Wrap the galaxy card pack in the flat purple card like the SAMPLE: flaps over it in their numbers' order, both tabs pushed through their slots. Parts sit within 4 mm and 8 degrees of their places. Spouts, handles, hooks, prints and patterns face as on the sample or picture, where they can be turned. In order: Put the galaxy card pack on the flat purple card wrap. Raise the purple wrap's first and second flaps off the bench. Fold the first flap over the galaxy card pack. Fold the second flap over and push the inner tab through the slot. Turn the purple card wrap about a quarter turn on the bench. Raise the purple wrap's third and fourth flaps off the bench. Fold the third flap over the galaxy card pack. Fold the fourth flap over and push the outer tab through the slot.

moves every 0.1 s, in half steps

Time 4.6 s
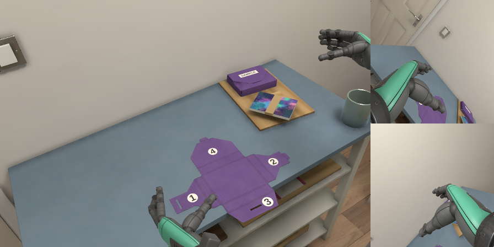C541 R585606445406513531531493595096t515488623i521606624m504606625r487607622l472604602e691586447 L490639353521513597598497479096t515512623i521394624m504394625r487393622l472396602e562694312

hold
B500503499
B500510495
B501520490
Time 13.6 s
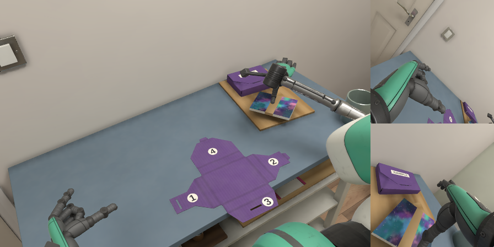C541 R573675497517594528539467586096t515464606i521630607m504630608r487631604l469624585e625655414 L438639353542513590591496458071t515512623i515395624m506457574r490460566l479461560e499694297

R490526473480520521500
R494514483488512512500
R497506493494506506500
hold
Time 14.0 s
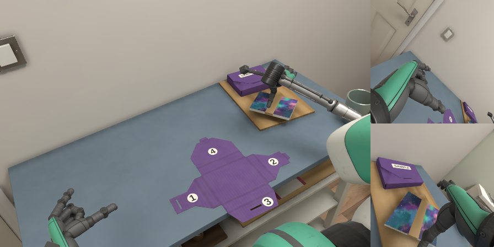C541 R572678494511597520548477585096t515464606i521630607m504630608r487631604l469624585e622656413 L438639353542513590591497458071t515512623i515395624m506457574r490460566l479461560e499694297

hold
hold
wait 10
Rt500504505i500495504m500495504r500495504l502495506 L504506505500506507500t500495502i500511502
L509514512502514515500t500489502i500517500
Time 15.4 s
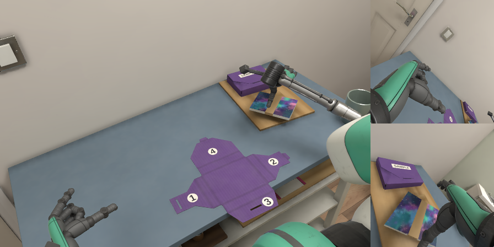C541 R572678494511597520548477585096t515465607i521629608m504629609r487630605l470623586e622656413 L438639354543513589590498457070t515512623i515397624m506457574r490460566l479461560e499694297

Ri500495504m500496504r500496504l502495505 L513522517504522521500t500489501i500516497
Rt500503503i500496504m500496504r500496504 L514524520505526526500t500489500i500512490
Rt500503502i500496503m500496503r500496504 L514526523504528528500t500491496i501511484
Rt500503502 L515526521504526528500t500490490i501510486
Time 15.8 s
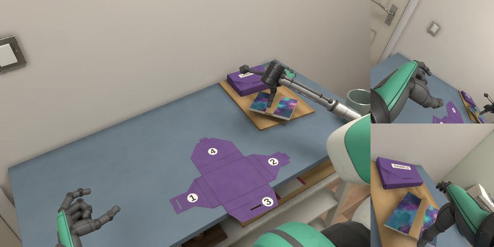C541 R572678494511597520548477585096t515469612i521623613m504623614r487624611l471618591e622656413 L441645358556520581580515441044t515497624i516418616m506457574r490460566l479461560e499694299

Rt500501500m500499500 L517524522505526526500t500487483i501510492
Rt500507504i500495503m500498501 L517524522505526526500i500505498
Rt500501501i500501500m500501500 L517524522504526528500t501489491i501505500
Rt500505503i500498501m500499501 L517526522504528528500t500497499i500502499
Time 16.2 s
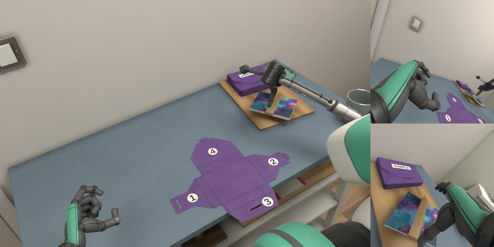C541 R572678494511597520548477585096t515474615i521619615m504621615r487622612l471618591e622656413 L445650362565529570562532429026t516483608i517427608m506457574r490460566l479461560e497693300

Rt500497498i500502498m500501500l500501500 L517524522504528528500t500493499i501509497m500500498r500499498l500499498
Ri500501499l500500501 L517524522504526528500t500499499i500501500m500499500r500499500l500499500
Rt500497498 L517524522504526528500t501496498i500500501
R501500498i500501500 L517524522505526526500t501498499m500500501r500500501l500500501
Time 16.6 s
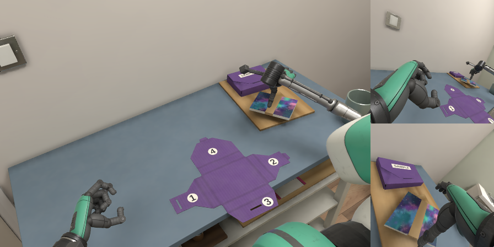C541 R572678494511597520548477585096t515472614i521621614m504622615r487622612l471618591e622656413 L449656366571541557538545420020t516479607i517431607m506456574r490459566l478460559e493691302

L517524522505526526500t501496499i501505499m500500499r500500499l500500499e479486497
Rl500501499 L519524523504528528500t501491497i502511495m500500497r500500497l500500497e476484486
L519524523504528528500t500500501i500499500m500500501r500501500l501501500e471482478
L517524522504526528500t500502501m500500501e475482487
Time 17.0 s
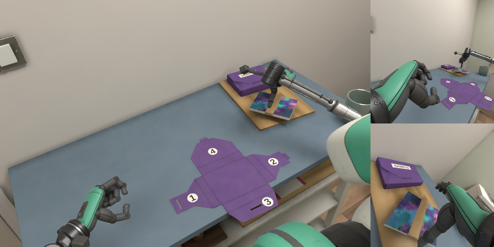C541 R572678494511597520548477585096t515472614i521621614m504622615r487622612l472618592e622656413 L453662371572554544511554416010t517472605i518437605m506456572r490460564l478461558e488687300

L517526522505526526500r500500502l500500501e477482496
L520524521505526526500l500500501e476478493
L522524522504526528500e475478492
L520522521506526529500e473474491
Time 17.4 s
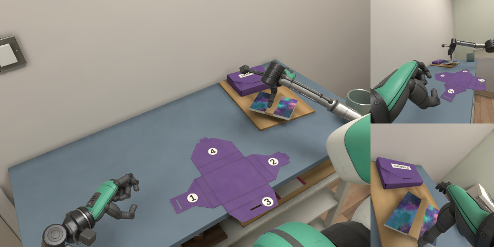C541 R572678494511597520548477585096t515472614i521621614m504622615r487622612l472618592e622656413 L457668375567567533484556419018t517476607i517430607m506456574r490460566l479461560e483683299

L520524521505526526500e476478502
L520524521505526526500e479478504
L522526522504526528500e478476506
R500498500 L522524522504526528500e480478509
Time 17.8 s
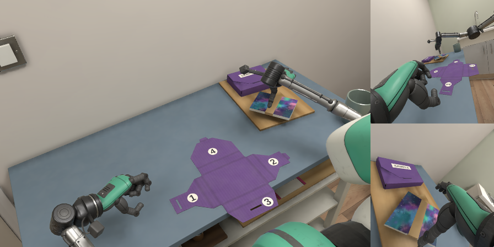C541 R572678494511597520548477585096t515472614i521621614m504622615r487622612l472618592e622656413 L461674380557579523457553427018t517476607i517430607m506456574r490460566l479461560e478678300

L520524521505526526500e479476508
L520524521505526526500e480478509
L520524521506526529500
L523524521506526529500
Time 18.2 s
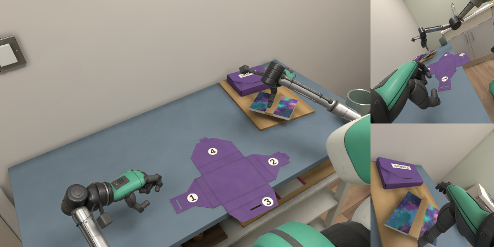C541 R572678494511597520548477585096t515472614i521621614m504622615r487622612l472618592e622656413 L465680384544588516433544440018t517476607i517430607m506456574r490460566l479461560e474674302

L524524522505526526500e489484514
L523526521505526526500e487480511
L519522516504522524500
L513516513503518518500
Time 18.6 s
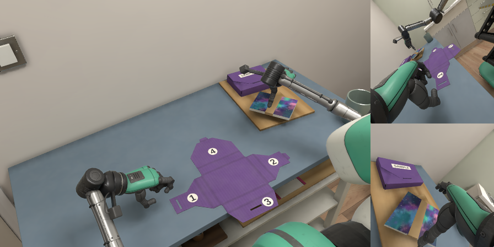C541 R572678494511597520548477585096t515472614i521621614m504622615r487622612l472618592e622656413 L469686388529595513416531455018t517476607i517430607m506456574r490460566l479461560e472671305

L508508507501510510500
L503502502
hold
hold
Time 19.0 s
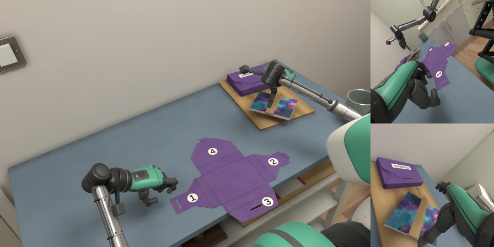C541 R572678494511597520548477585096t515472614i521621614m504622615r487622612l472618592e622656413 L470687389525596512413528459018t517476607i517430607m506456574r490460566l479461560e473671307

R500512500492500502500
R500528500484498507500
R498542499477498512500
R498548499476500513500
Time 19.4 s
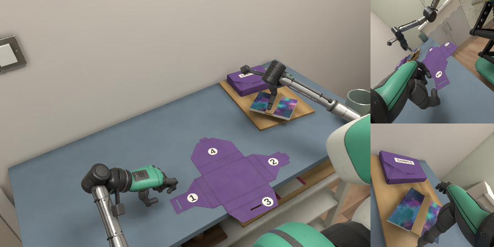C541 R571684493506599510548488587096t515472614i521621614m504622615r487622612l472618592e621656413 L470687389525596512413528459018t517476607i517430607m506456574r490460566l479461560e473671307

R500542500483500509500
R501532498492500505500
R500526500
R500522500500500500500
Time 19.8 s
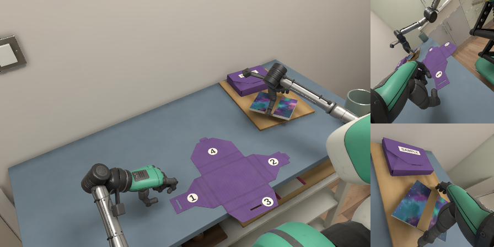C541 R571691493502600502548498587096t515472614i521621614m504622615r487622612l472618592e620658412 L470687389525596512413528459018t517476607i517430607m506456574r490460566l479461560e473671307

R500514500
hold
hold
Rt501502502i500498502m500497502r500496502l500497503
Rt501507505i500492506m500492506r500491506l500492507
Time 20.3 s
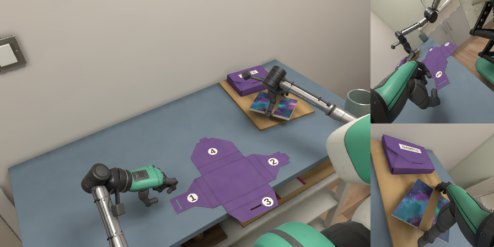C541 R571693493502600502548497587096t515472614i521621614m504622615r487622612l472617592e620658412 L470687389525596512413528459018t517476607i517430607m506456574r490460566l479461560e473671307

Rt500512507i500488508m500488508r500488508l500488509 L500500500
Ri500487508m500488508r500489507l500489508
Ri500493504m500489505r500495503l500495503
Rt500498499i500499500m500493503r500499500l500497502
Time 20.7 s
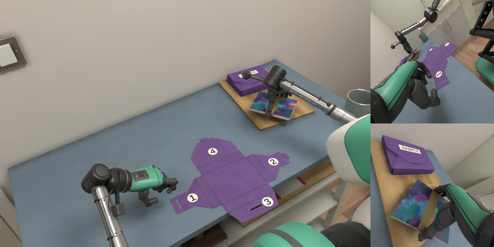C541 R571693493502600503548497587096t515481619i521612622m504612623r487611620l472605602e620658412 L470687389525596512413528459018t517476607i517430607m506456574r490460566l479461560e473671307

Rt500495497i500495502m500498500r500498500l500497502
Rt500501499i500494502
Rt500505501i500494502m500499500r500499500
Rt500507502i500496501m500497500r500501500
